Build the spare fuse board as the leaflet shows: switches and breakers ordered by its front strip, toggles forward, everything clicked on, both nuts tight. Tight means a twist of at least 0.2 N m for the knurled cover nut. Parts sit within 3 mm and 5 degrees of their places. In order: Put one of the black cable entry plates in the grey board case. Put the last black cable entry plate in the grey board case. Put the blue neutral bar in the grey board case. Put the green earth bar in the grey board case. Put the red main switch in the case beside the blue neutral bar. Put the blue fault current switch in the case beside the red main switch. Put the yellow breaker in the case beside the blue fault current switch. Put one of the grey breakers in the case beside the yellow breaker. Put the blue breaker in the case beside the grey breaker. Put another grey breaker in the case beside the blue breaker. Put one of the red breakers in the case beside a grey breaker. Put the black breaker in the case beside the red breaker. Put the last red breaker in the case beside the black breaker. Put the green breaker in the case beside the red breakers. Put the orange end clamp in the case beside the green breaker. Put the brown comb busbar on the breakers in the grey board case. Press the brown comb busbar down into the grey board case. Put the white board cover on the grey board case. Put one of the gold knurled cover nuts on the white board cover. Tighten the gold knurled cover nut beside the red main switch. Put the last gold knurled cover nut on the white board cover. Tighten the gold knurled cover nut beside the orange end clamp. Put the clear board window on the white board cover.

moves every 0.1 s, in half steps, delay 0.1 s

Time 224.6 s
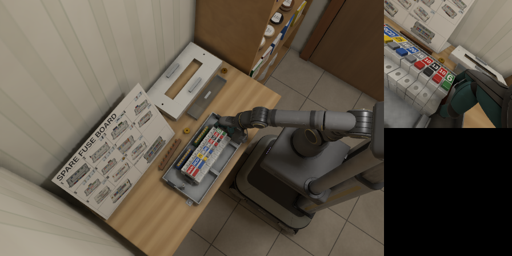C569 R539813369490597479419504558029t513510604i513565605m506537553e639741350

hold
Rt500518498
R500498500
R500486500
R500484500
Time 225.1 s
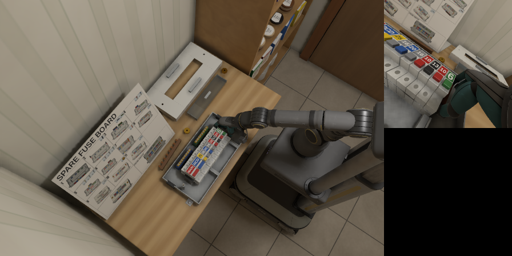C569 R539814369489597478419504558028t513510604i513565605m506537553e639741351

R501486501
hold
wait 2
Rt501513498i502486498
Rt500504500i500495500
Rt500499500i500501500
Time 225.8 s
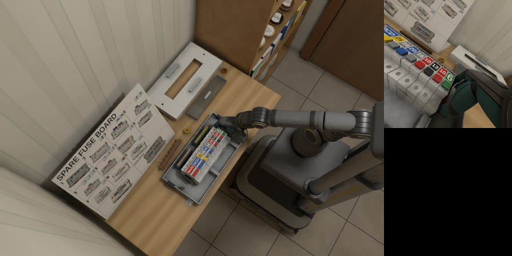C569 R539813368490597479419504559028t512511605i512566605m506537553e640742350

Rt500499500i500501500
Rt500499500i500502500
Rt500498500i500502500
Rt500495500i500506500m500500501
Rt500492500i500508500m500499505
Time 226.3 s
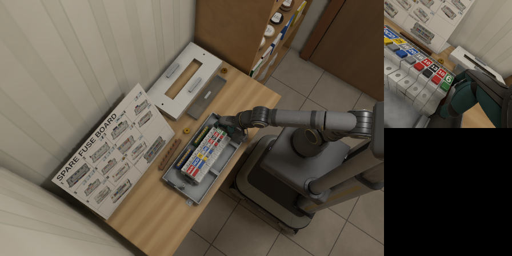C569 R539812369490597479419504558033t512508605i512569606m506537553e640741350

Rt500494500m500499506
Rt501497500m500499506
R499494501m500500505
R499468501
R499438501
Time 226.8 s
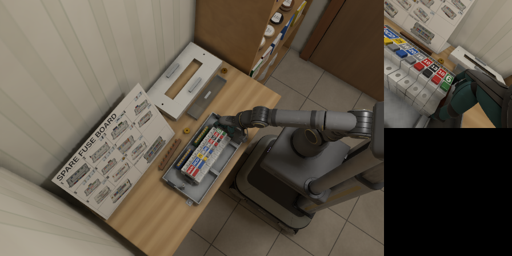C569 R539811369490597478419504558042t512502605i512577606m506536561e640741350

R501406501
R501394501
R501416501t501507500i501493500m500500499
R500450503t500514500i501487500m500500497
Rt500501500i500499500m500500501
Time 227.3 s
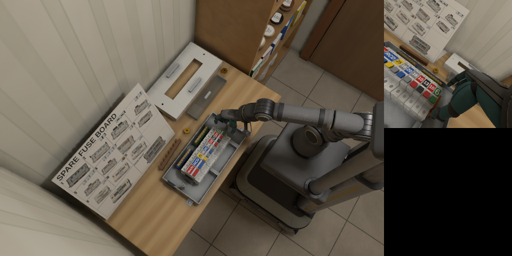C569 R539795368490597479419504558038t513505605i513573606m506536561e643742348

Rt500495500i500506500
hold
hold
hold
Rt500498500i501502500m499500504
Rt500494500i503506500m499503517
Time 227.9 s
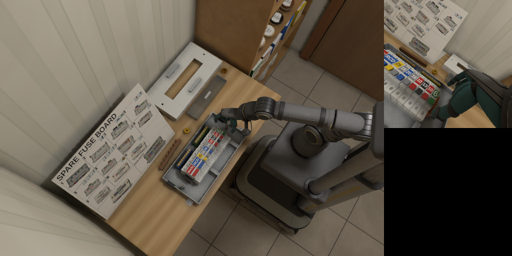C569 R539794368490597478419504558041t513503605i513577606m506536563e643742348

Rt500490499i505508500m499520535
Rt500490499i505508500m500546538
Rt500492499i504506499m501545526
Ri503504499m501533509
Rm501518500
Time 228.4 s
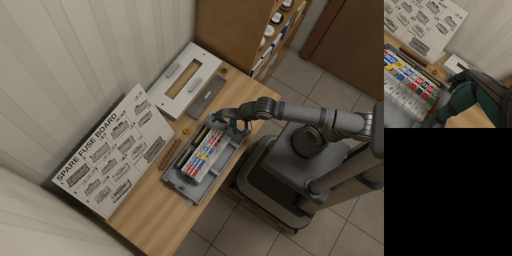C569 R539794368490597478419504558075t513491604i518586605m504572605e643742348

hold
hold
hold
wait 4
R494498500501500499500t500502501i500499500m500499500
R469496490504498496500t500511501i500494501m500494500
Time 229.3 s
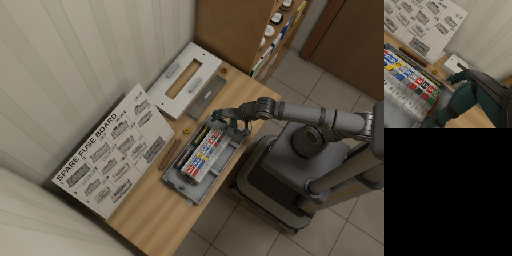C569 R539794368490597478419504558081t513490603i520589604m505590605e643742348

R443494479507498496500t500517501i500489501m500488500
R432492476507496496500i500487500m500488500
R437492476506496497500t500511500i500489500m500488500
R447494481506498497500t499512500i500489500m500488500
R451500482506498497500t500513500i500488500m500488500
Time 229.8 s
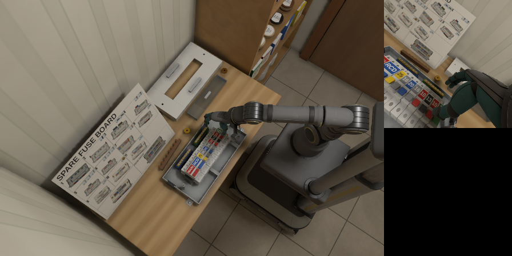C569 R529793365494598483418505557054t513507604i520573605m505575605e634740353

R454488482506498500500t500513500i500488500m500488500
R454482482504498502500t500510500i500488500m500488500e458506490
R435476473507496502500t500499500i500499500m500497500e438528427
R407484463511494498500t500504499i500497499m500497499
R380494455513494493500t500502500i500496500m500496500
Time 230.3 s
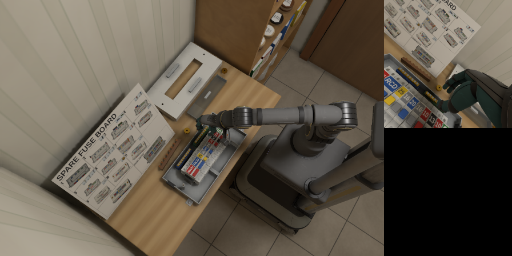C569 R519790361494599487417502556028t513520605i520560606m505561605e625741356

R365502450514494492500t500503500i500496500m500497500
R365520450514492492500t501508498i499495499m500496499
R373542453514492492500t500501500i500498500m500497500
R404572463512492495500t500504499i500497499m500498499
R443598479t499497501i500500501m500499501
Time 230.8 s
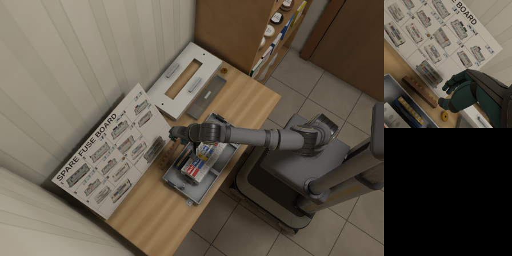C569 R494792351500600498415501553017t513526604i520555605m505556605e598758342

R475590490503498500500t500503500i500499500m500499500
R492558497t501509498i499496499m500496499
Rt500498500i500501500m500500501
Rm500501501
Rm500502501
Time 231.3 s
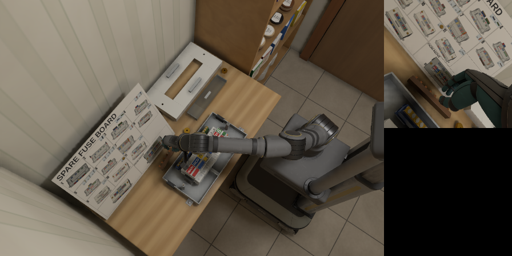C569 R489805349501600500414501552012t513529603i520553605m505554605e591766340

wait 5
R501498501
hold
hold
R501522501
R501544501
R501560501
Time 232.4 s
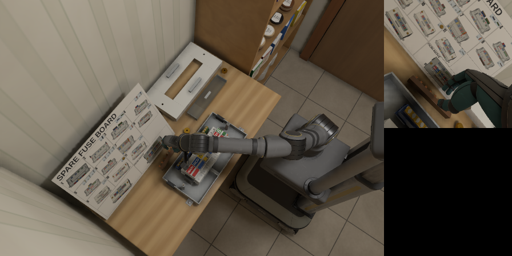C569 R489805349500600500414500552019t513523604i520555605m505555605e591766340

R500558503
R501542504
hold
R501508501
hold
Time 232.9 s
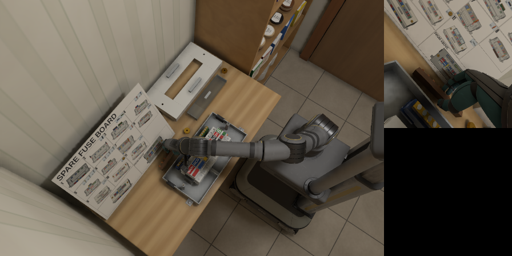C569 R489815350501600500414501552019t513523604i520555605m505555605e592767338

hold
hold
hold
Rt500502501i500497500m500497500
Rt500504501i500495500m500495500
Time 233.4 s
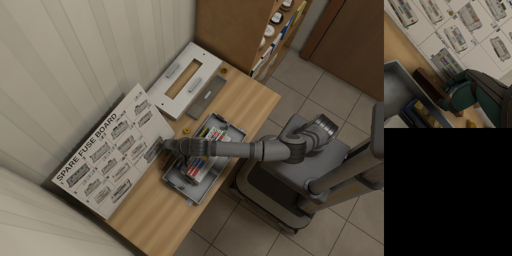C569 R489816349501600500414500552019t513523604i520555605m505555605e592767337

Rt500504500i500495500m500495500
Rt500506500i500495500m500495500
Rt500506500i500495500m500494500
Rt500501500i500495500m500499500
Rt500503499i500498499m500498499
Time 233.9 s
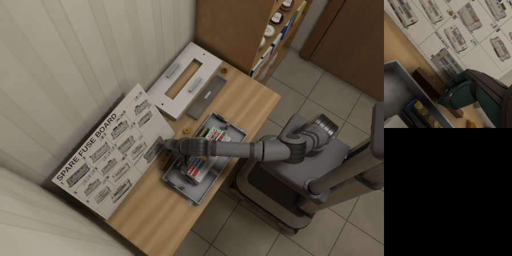C569 R489815350500600500414500552009t513528605i520549606m505549606e592767337

Rt501508497i499497498m500497497
Rt501513496i499496498m500495497
hold
Ri499495498m499494498
Re501492507
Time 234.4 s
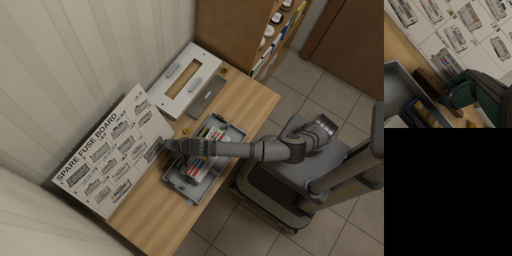C569 R489816349501600500414500552008t513529605i520549605m506549605e592767337

hold
R501492501e501484516
R501466501e501484518
R500430503e500484524
R500394503
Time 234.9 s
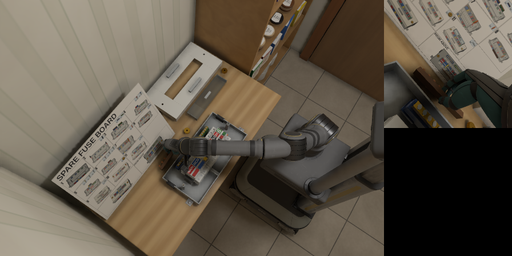C569 R489813349501600500414500552008t513529605i520549605m505549605e592765339

R506374500
R526372498501500504500
R553382495502502509500
R590410491504504513500
R618440490505506514500e641412488
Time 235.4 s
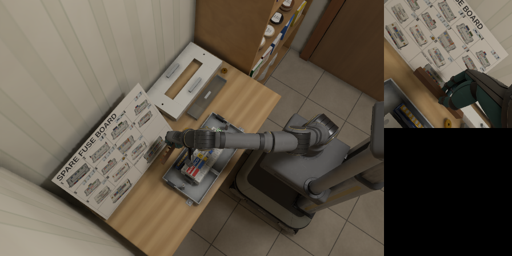C569 R493791349498600501415498552008t513529605i520549605m505549605e594761343

R638470488505506514500e661414504
R642490489505506514500e659424528
R626502490505506512500e634440548
R607506492505504509500
R591508493504504507500
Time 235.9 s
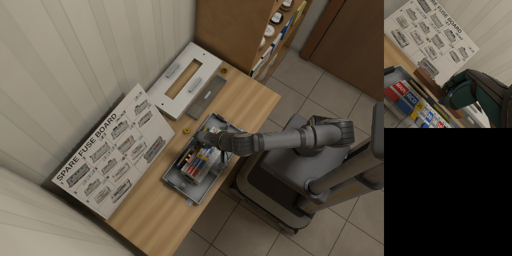C569 R518784346487599505418486555008t513529605i520549605m505549605e623745344

R587512491505504506500e576480547
R592518491504504507500e590496512
R601522492505504509500
R597542493504504510500
R582568495504504510500e590526474
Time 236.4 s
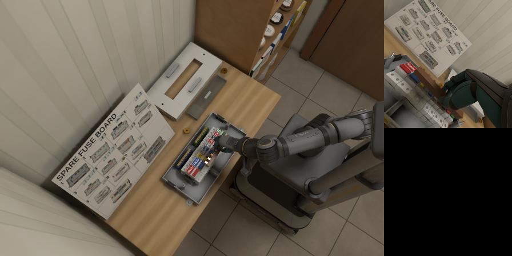C569 R536788344481598508420480556008t513529605i520549605m505549605e640742350

R555588498502504509500e553518484
R531592501
R513568502
R506540503
hold
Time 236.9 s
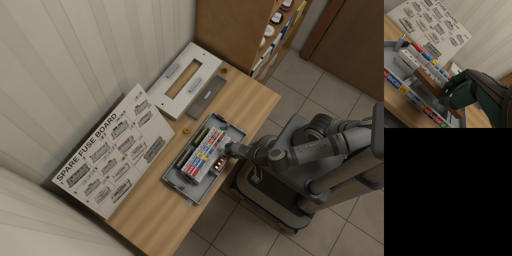C569 R545803343477597510422475558008t513529605i520549605m505549605e651745345

hold
hold
hold
R496508501497496497500
R494516503497494494500
R494522503
